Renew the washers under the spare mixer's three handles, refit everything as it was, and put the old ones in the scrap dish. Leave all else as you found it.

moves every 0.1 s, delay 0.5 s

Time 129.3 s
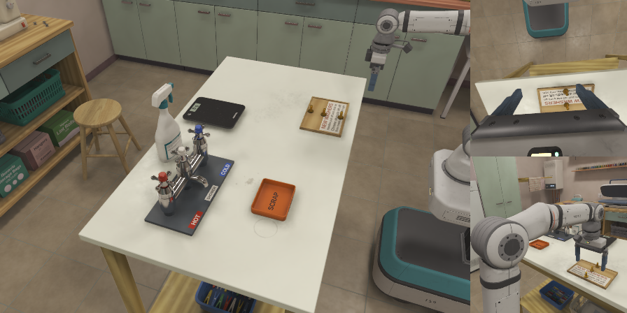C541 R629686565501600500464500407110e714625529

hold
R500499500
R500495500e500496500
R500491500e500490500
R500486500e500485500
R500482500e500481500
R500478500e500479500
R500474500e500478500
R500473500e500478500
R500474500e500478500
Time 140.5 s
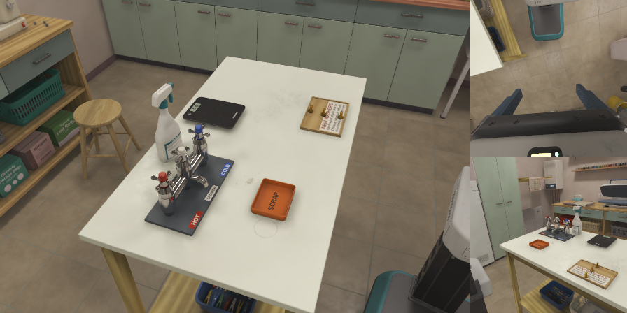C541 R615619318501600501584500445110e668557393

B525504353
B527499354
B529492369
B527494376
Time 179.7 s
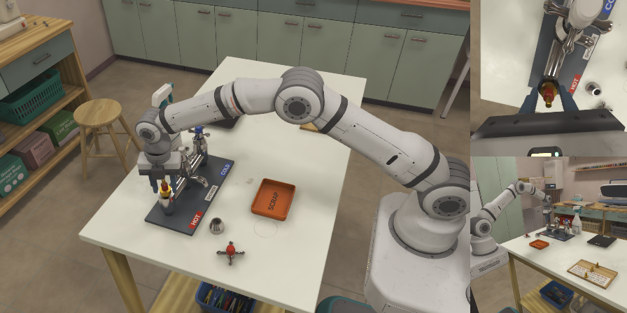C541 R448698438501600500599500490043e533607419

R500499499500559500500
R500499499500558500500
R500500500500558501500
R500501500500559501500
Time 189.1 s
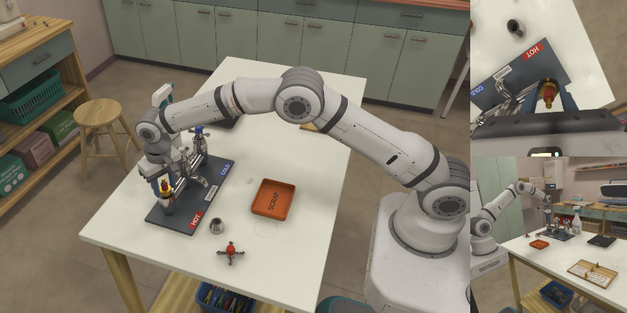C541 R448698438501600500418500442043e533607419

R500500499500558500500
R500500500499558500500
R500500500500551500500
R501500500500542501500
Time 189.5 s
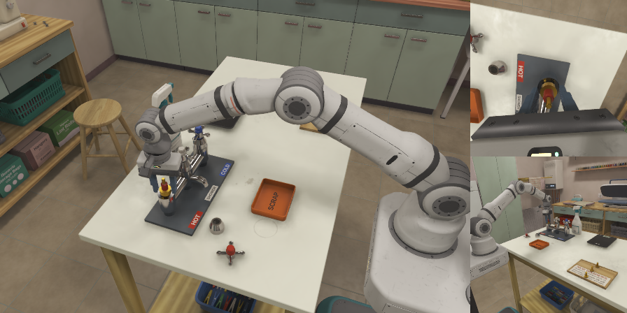C541 R448698438500600500402500521043e533607419

R501500499500526501500
R500500500500511500500
hold
R500500500500500500478
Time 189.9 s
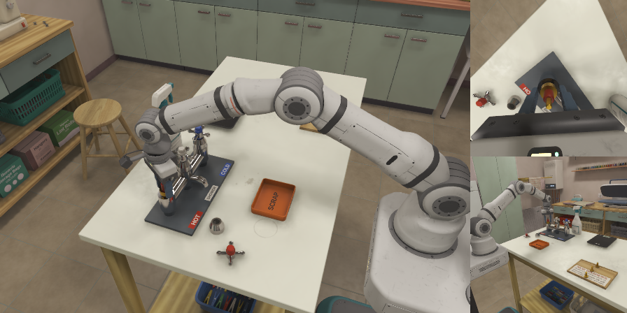C541 R448698438501600500450500586043e532607419

hold
hold
hold
hold
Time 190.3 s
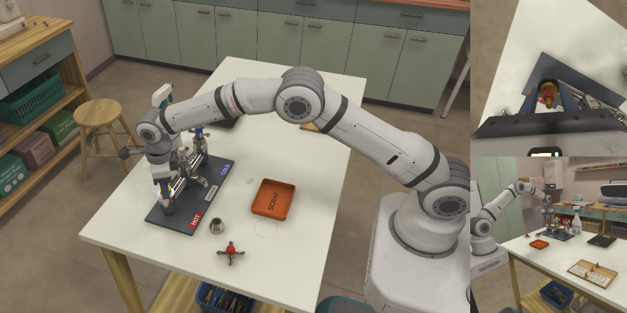C541 R448698438500600500479500598043e533607419

R500499500500490500500
R500499500500477500500
R500499500500462500500
R500499500500450500500
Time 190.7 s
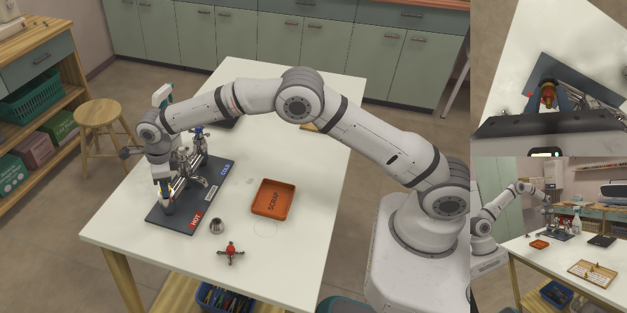C541 R448698438500600500479500598030e533607419

R500499500500444499500
R500499500501442499500
R500499500501441499500
R500499500501441499500
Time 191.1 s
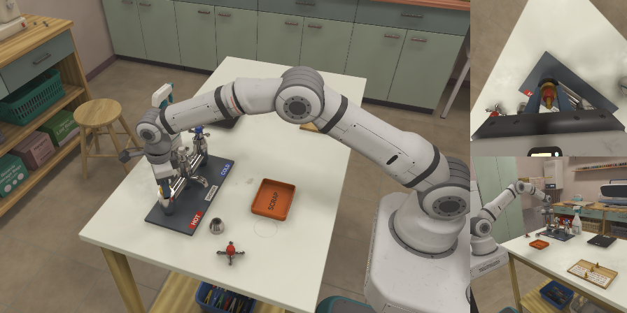C541 R448698438500600500459500591030e533606419

R500499500501441500500
R500499500501442500500
R501499500501442500500
R501499500501441500500
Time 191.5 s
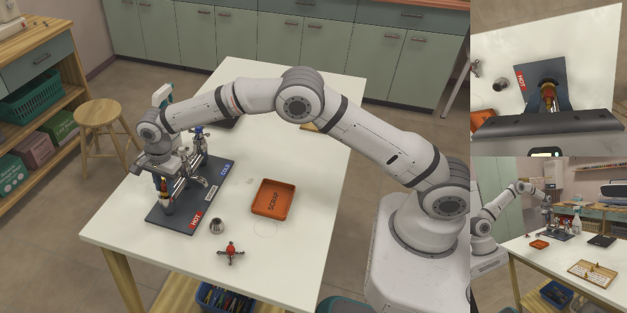C541 R448698438500600500406500534030e533607419

R501499500502441500500
R501499500502442500500
R501499500501442500500
R501499500501441500500
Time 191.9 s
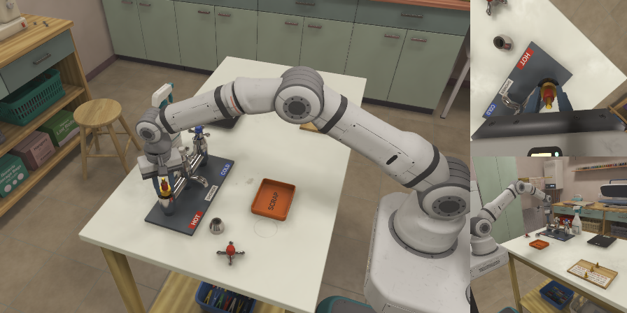C541 R448698438500600499412500453030e533607419

R501499500501441501500
R501499500501442501500
R501499500501442501500
R501499500501441501500
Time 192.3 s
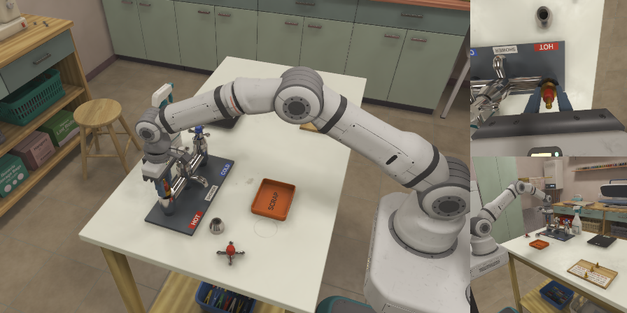C541 R448698438501600499475499403030e533607419

R501499500501441501500
R501499500501442501500
R500498500501442501500
R500498500501441501500
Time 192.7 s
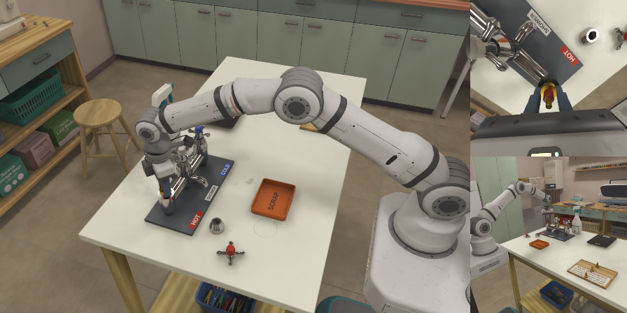C541 R448698438501600499555499417030e532607419

R500497500501441501500
R500497500501442501500
R500496500500449501500
R500496500500458501500
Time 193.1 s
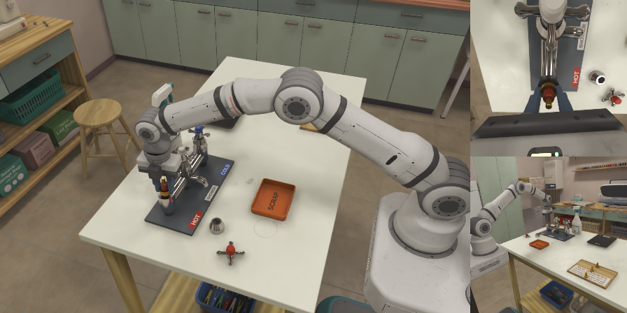C541 R448698438501600500599499485030e532607419

R501498500500474500500
R500500500500489500500
hold
hold
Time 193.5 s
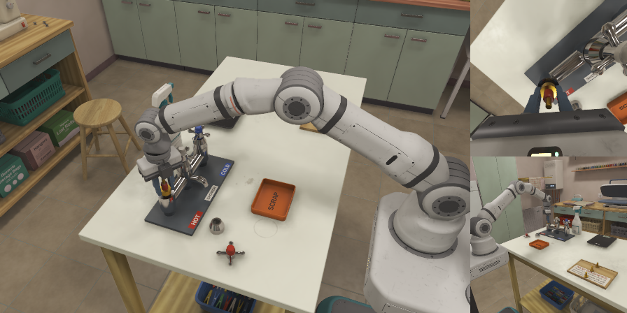C541 R448698438501600500578499563030e533607419

R501490500500500500500
R501479499
R503471495500499500500
R508473488500498500500
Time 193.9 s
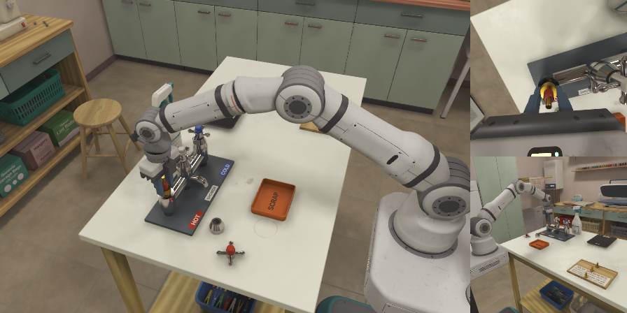C541 R448697438500600500554500584030e533606419

R514489477500497500500
R519507468500497500500
R522524463500497499500
R523533462500497499500
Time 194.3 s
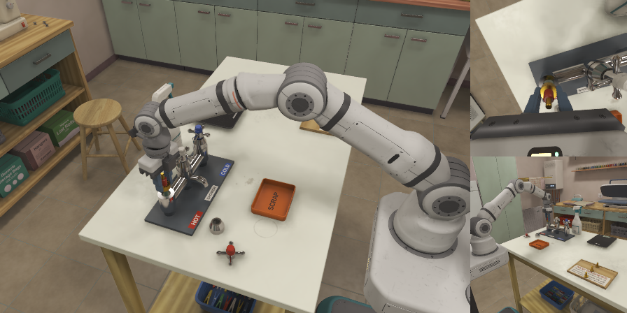C541 R448692438500600500554500584030e534604418

R523538463500498500500
R522539463500498500500
R521540466500498500500
R518540470500498500500
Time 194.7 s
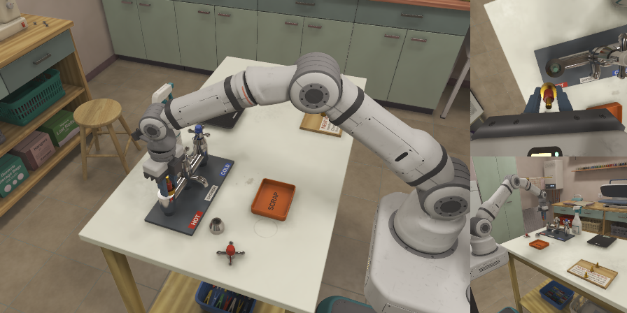C541 R454690428500600500551500586030e538597414

R513535481499498500500
R506527490
R502519497
R501512499
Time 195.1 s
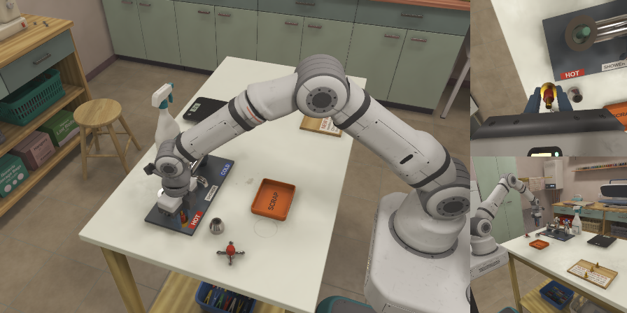C541 R463706412500600501548499588030e539594407

R501505500
R500501500
hold
hold
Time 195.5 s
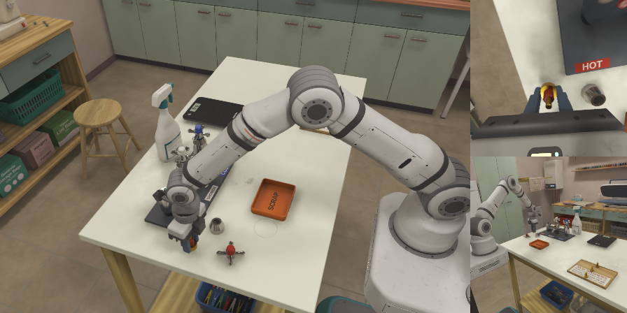C541 R468719405501600500546500589030e536598403

hold
R501500500500500500516
hold
hold
